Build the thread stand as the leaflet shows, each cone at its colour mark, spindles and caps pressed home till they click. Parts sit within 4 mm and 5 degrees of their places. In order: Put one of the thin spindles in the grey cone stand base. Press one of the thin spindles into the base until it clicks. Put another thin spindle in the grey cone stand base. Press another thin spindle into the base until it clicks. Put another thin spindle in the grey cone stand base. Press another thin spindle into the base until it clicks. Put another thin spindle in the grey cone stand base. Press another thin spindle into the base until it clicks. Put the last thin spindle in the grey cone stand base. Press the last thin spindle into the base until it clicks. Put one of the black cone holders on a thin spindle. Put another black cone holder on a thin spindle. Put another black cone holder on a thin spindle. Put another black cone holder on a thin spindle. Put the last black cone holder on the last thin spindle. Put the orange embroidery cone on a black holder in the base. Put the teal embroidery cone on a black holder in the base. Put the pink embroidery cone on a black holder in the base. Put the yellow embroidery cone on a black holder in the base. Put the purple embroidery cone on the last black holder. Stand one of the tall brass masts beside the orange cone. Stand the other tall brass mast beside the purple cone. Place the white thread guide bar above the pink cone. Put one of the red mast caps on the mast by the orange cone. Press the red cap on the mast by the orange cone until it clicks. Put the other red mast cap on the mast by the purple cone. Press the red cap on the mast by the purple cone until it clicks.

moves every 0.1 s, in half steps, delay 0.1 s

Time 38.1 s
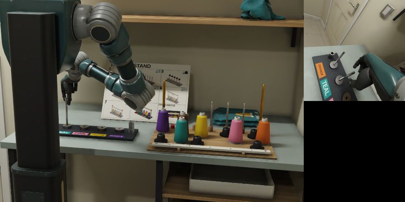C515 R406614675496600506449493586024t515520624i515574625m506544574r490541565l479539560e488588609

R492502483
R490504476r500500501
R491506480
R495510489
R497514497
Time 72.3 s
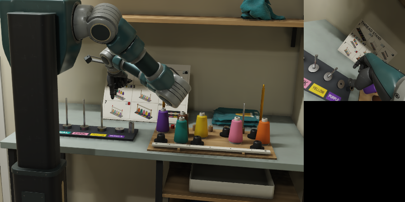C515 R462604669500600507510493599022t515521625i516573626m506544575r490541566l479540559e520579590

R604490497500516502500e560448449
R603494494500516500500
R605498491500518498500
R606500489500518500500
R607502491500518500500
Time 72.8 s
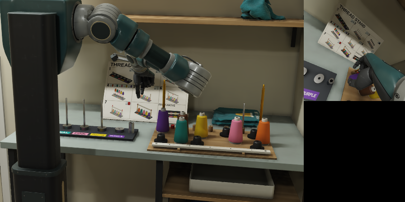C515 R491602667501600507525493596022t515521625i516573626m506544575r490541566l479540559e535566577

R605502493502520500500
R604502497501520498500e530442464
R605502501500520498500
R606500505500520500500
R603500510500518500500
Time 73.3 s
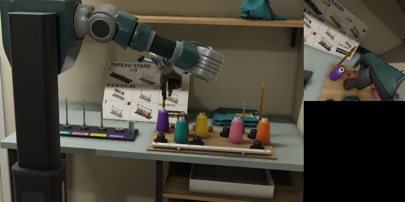C515 R520603667502600507542493590022t515521625i516573626m506544575r490541566l479540559e543552566

R604498514500518500500
R603498518500518500500
R604496520500518498500
R602496521501516498500
R602498521502516500500
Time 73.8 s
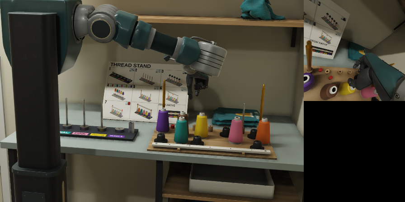C515 R549603671503600506556493582022t515521625i516573626m506544575r490541566l479540559e545547565

R603500518500516500500
R604502514500516498500
R603504510501516498500
R604506506501516498500
R603508502500516498500
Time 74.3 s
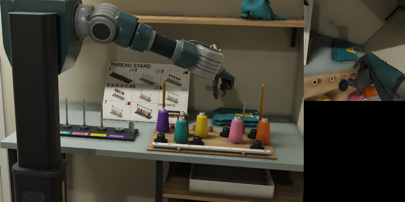C515 R578604676504600506568493573022t515521625i516573626m506544575r490541566l479540559e543551572

R597510501500514498500
R586512500500514498500
R567512498500514498500
R547512497500512498500
R524508496501508498500
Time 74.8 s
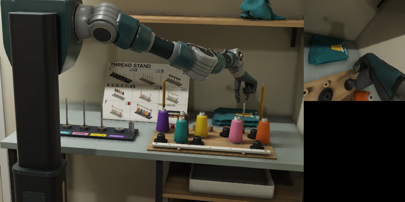C515 R601607676504600504577494564022t515521625i516573626m506544575r490541566l479540559e540554584

R507502496501504498500
hold
hold
hold
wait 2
R495496497
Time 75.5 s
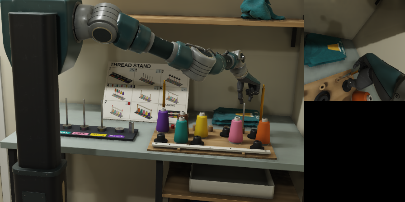C515 R603608676505600505578493562022t515521625i516573626m506544575r490541566l479540559e539554586

hold
R497496497
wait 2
R494508499t500503500i500496500
R490518500t500505500i500494500
R490524500t500505500i500494500
R493522498t500505500i500494500
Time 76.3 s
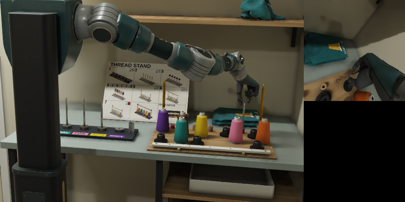C515 R602611676505600505578493562017t515525625i516569626m506544575r490541566l479540559e538555587

R495520497t500505500i500494500
R495516497t500505500i500494500
R498508499t500505500i500493500
R497502497t499505500i500493500
Rt500505500i501493500
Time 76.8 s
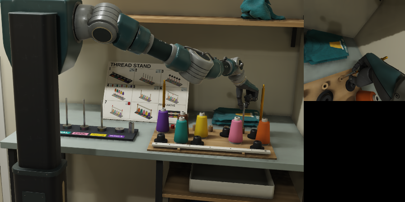C515 R602616676505600505578493562005t515532625i516559626m506544575r490541566l479540559e537557588

Rt500505500i501493500
Rt500505500i501494499
Rt500503499r500500499
Rt501508497i501492497m500500498r500500498l500500499
Rt502513495i502489496m500500497r500500497l500500497
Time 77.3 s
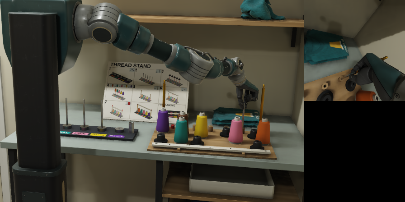C515 R602616676505600505578493562000t515534625i517553626m506544574r490541566l479540559e537557588

Rt502514495m500500497r500500497
Ri501492497m500500497r500500497l501500497
R496494499t502514496i501493497m501500497r500500497
R496486499m501500497r500500497l501501498
R497478497
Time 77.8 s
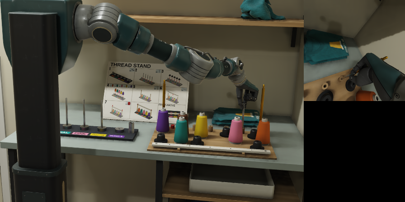C515 R602616676505600505578493562000t515533625i517550625m506544570r490541562l479540556e537557588

R499470496m500500497r500500497l500500498
R495464495
R485458497500498500500i500494497m500500497r500501497l500500498e512482489
R474456496500494500500
R456458496500490500500m500500497l500501499
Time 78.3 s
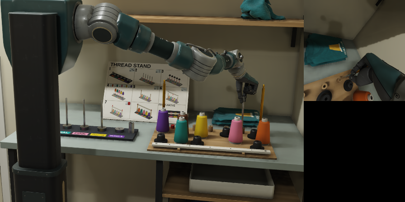C515 R601607676506600505578493563000t515533625i517550625m507544565r490541558l479540552e539554585

R435460495500490500500
R416460494500488500500t503514495m500501498r500501499l500501499
R405458492500486500500
R395460492500486500500
R391462491500488500500
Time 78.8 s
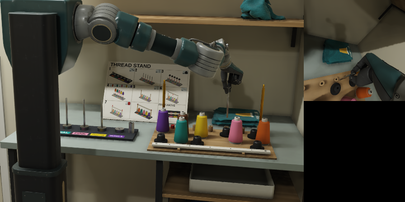C515 R581597675506600505570492571000t515533624i517550625m507545563r490542556l478541551e544549574

R389466492498488500500
R387468492499486502500
R387470490500486502500
R386474488500486500500e503490495
R387474490498486500500e499498506
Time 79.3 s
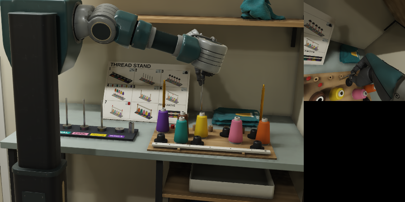C515 R552589674505600506561492579000t515533624i517550625m507545563r490542556l478541551e546545568

R387474492498486500500
R385478493500486500500
R385482493500484502500
R385488491499484502500
R385494493500484500500
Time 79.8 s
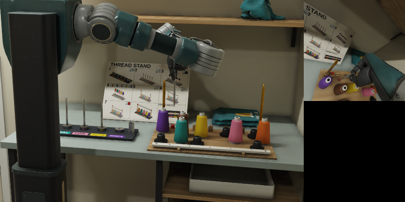C515 R522583672504600506550493586000t515533624i517550625m507545563r490542556l478541551e544548572

R383504493500486500500
R385510493500486500500
R387520490500486500500
R389530490498486500500t504515496i501495498r499501499
R394544489498486500500
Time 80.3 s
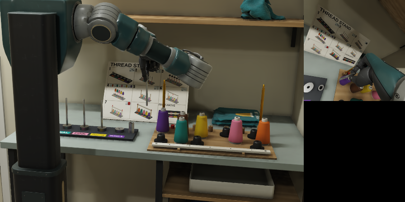C515 R492586671503600507539492592000t515533624i517550625m507545563r490542556l478541551e536561584

R403554489500488500500
R416562485500488500500e465542510
R429564486500490500500e472534503
R448560488500492500500e478528495
R463550490500492500500e486522491
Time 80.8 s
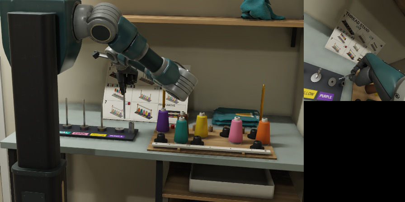C515 R471600668502600507529493595000t516533625i517551625m507545563r490543556l478542551e525573590

R477534491500494502500
R486520495500496502500
hold
R498502499
Rt501515495
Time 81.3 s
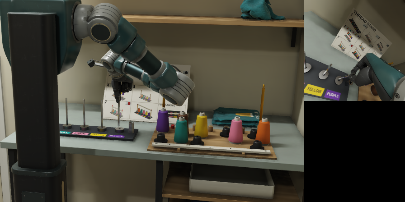C515 R465609667501600507525493597000t517533625i517551625m507545563r490543556l478542551e523577589

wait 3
R498500499
hold
R498500499
hold
hold
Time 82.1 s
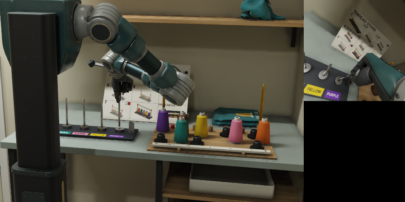C515 R465609667501600507525493597000t516534625i517551625m507545563r490543556l478542551e523577589

hold
R499502496
R499504496
R499504496
R499502496501500498500
R499502496
R497502497
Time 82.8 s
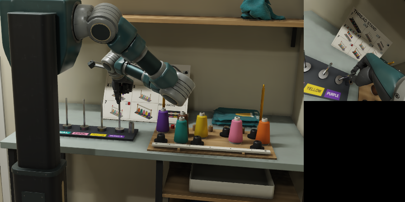C515 R466610666502600507525493597000t516534625i517551625m507545563r490543556l478542551e523577588

R498504499
R498504499
hold
R498502499
R498502499
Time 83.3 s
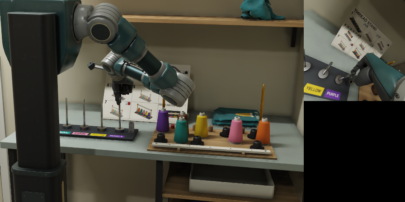C515 R466611666502600507525493597000t516534625i517551625m507545563r490543556l478542551e523578587

R498502499
R497502497
R498504499
R499506502
R499508504
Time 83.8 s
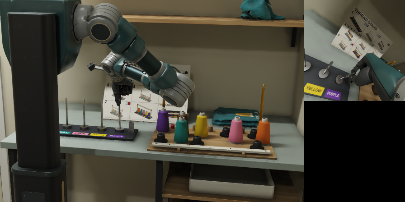C515 R466612666502600507525493597000t516534625i517551625m507545563r490543556l478542551e523578587

R499508504
R501506504
hold
R498500500
hold
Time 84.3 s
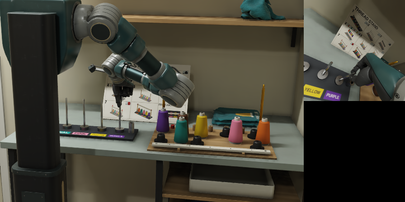C515 R466614668502600507525493597000t516534625i517551625m507545563r490543556l478542551e522578587

hold
R498500499t501509498i500496499
Rt500502500i500499500
Rt500499500i500501500
Rt500498500i500501500
Rt500498499i500502500
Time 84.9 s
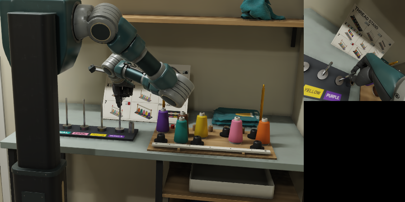C515 R466614668502600507525493597001t515533625i516553626m507545563r490543556l478542551e522578587

Rt500498499i499504501
Rt500494500i498512501m500499503r500498502l500499502
Rt500488500i498522499m500499506r500499504l500499503
Rt500486500i499521499r501497505l501497504
Rt500491500i500513498r500499506l501499505
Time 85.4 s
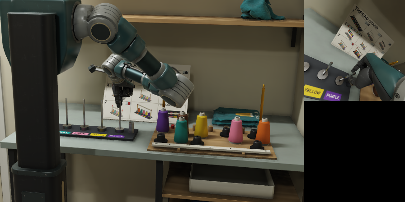C515 R466614668502600507525493597012t515525625i515561628m507544565r490541558l478541553e522578587

Rt500497500m500498504
Rt500502500m499500506r500501503l500500503
Rt500504500r500500502
Rr500500502l500500502
hold
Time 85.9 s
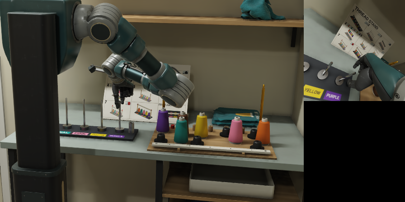C515 R466614668502600507525493597025t515519625i515574626m506543573r490541564l478539558e522578587

Rr500500501
hold
hold
hold
R488502493
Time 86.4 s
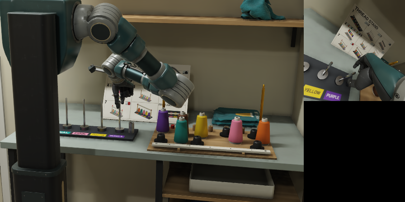C515 R466614668502600507525493597024t515520625i515574626m506544574r490540566l478539559e522578587

R480504486
R482506486
R490508492
R495512495
R495514497
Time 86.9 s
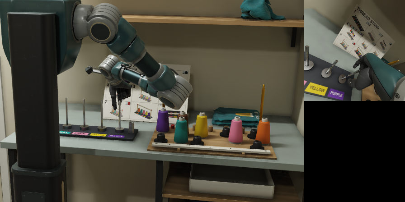C515 R463616666502600507525493597024t515520625i515574626m506544574r490540566l478539559e521580587

R497514497
R497518497
R499518496498500500500
Rm501500503
Rm501500505
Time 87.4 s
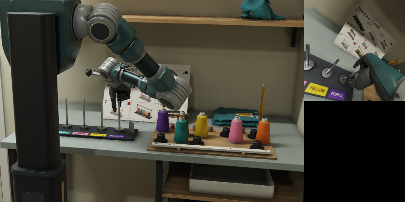C515 R463617666502600508525492597024t515520625i515574626m506544571r490540566l478539559e520581586

Rm500500506
R497512495t500497500i500502500
R499498494t500496500i500503500m499500507
R499482494i500503500
R497462497m500500505e509486512
R498446499500502502500m501500500
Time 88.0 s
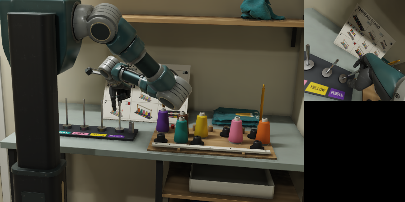C515 R463616666502600507525493597028t515517625i515577626m506543577r490540566l478539559e520580586

R505454497501510504500m500500498
R514472497501520506500m500500497
R523488494502528510500
R531498492503532512500
R536504487505534511500m500500499
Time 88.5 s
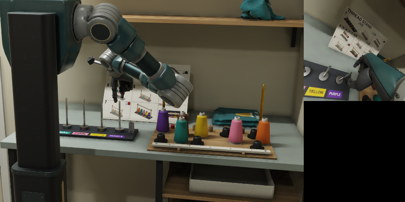C515 R466607665498600508537493593029t515516625i515577626m506544575r490540566l478539559e521579588

R537508481505534511500
R537512473505534511500
R538516470507534511500e518496455
R541520467509534510500
R543522465509534510500
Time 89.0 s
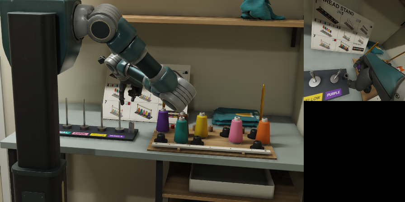C515 R475609661491599514562495578029t515516625i515577626m506544574r490540566l478539559e524580578

R545524464508536508500
R545526464508536508500
R545530466508534508500
R545532466510534506500
R543532467510534506500e508492455
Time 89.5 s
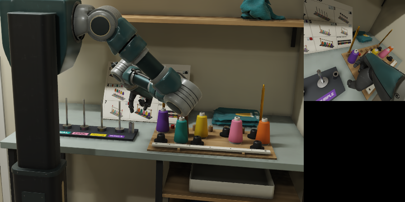C515 R487615653488596525584497554029t515516625i515577626m506544574r490540566l478539559e527579563

R541532465510536506500e504492458
R540534468512536505500e498496459
R540536468511534503500
R542534471511534503500
R543530475511534503500
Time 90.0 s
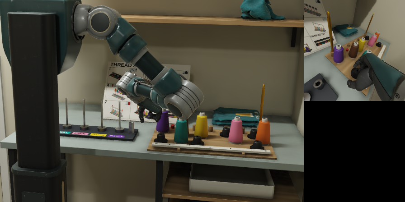C515 R500625644493592539598498522029t515516625i515577626m506544574r490540566l478539559e527578552

R542526479511532502500
R537524485510528500500
R526522490508526500500
R517518494508522500500e487514497
R507510496504514501500
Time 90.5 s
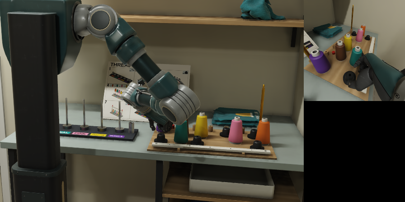C515 R511632640502588548600499497029t515516625i515577626m506544574r490540566l478539559e523580546

hold
hold
hold
R493510504
R488518509
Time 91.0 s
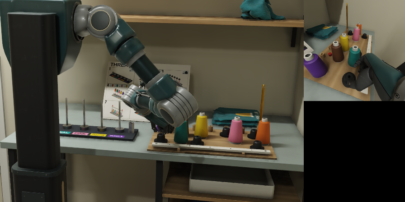C515 R513633639506587549599500488029t515516625i515577626m506544574r490540566l478539559e522582546

R486524512
R490524509
R495524503
R498518499
R500510498
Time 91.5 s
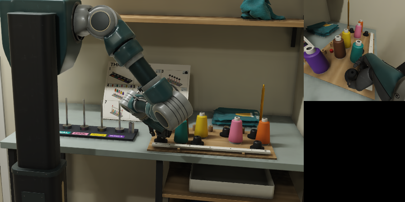C515 R511639641506587549599500488029t515516625i515577626m506544574r490540566l478539559e518585548

hold
hold
hold
R498500499t500505500i500495500
hold
Rt500505500i500495500
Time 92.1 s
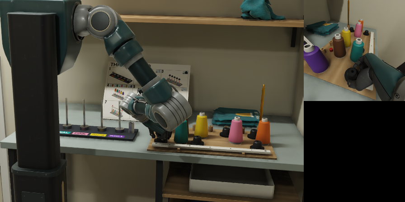C515 R511641641506587549599500488026t515518625i515575626m506544574r490540566l478539559e518586547

R498500499t500505500i500494500
Rt500505500i500494500
Rt500505500i500494500
Rt500502499i500497499
Rt500506498i500493498m500500499r500500499l501500499
Rt501511497i501489497m500500497r500500497l501500497
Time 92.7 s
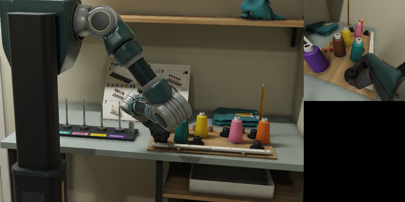C515 R511641641506587549599500488019t515523625i515569626m506543574r490540566l478539559e518586547

Rt501512497i501489497
R498496499t501512497i502489497m500500497r500500497l501500497
R494484499501492498500t501512498m500500497r500500497l501500498
R490472500501482498500m500500497l501500498e529472493
R477468499500472500500m500500497r500500497l500500498e537462493
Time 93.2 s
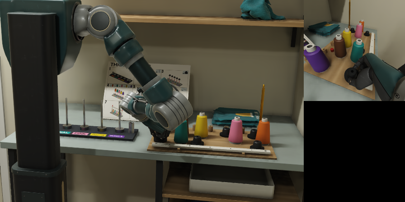C515 R510639641504586550600500492017t515524624i516568625m506544569r490540561l479539555e518585547

R463468501500466500500
R449466502500462500500m500500497r500501497l500500498
R439466502500462500500
R433468504500462500500m500500497l500501498
R430468507500460500500e519482512
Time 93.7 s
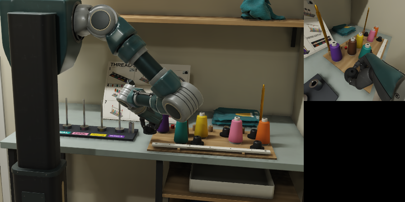C515 R498631642488587548597500524017t515524624i516568625m506544565r490541558l479540553e525578546

R428468509502460500500m500501498r499501499e518484516
R427470512500460500500e513490520
R425470512500460500500m500501499r500501499l500501499e507496521
R423470514500460502500e506498525
R423470514500462502500e503502528
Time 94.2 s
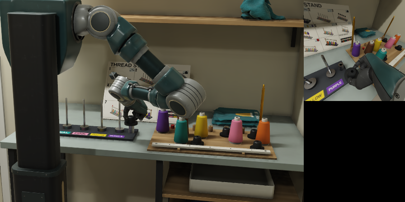C515 R478623645472587541582499557017t515524624i516568625m506545563r490542557l478541551e528576550

R423470514500462500500r500501499e500504533
R422470517500460500500e497508538
R420472519500460500500e496510542
R420472519500460500500e495510547
R422470519500460502500e492506551
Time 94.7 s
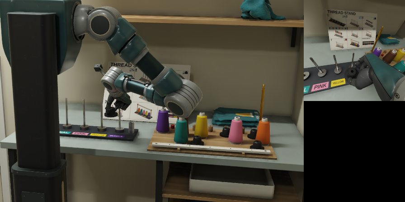C515 R457615649460587528557500582017t515524624i516568625m506545563r490543556l478541551e527579560

R422472519500460502500e490506554
R422472519500462500500e485508559
R425472520500462500500e484504563
R425474522500460500500e483500566
R427474522500460500500e482498568
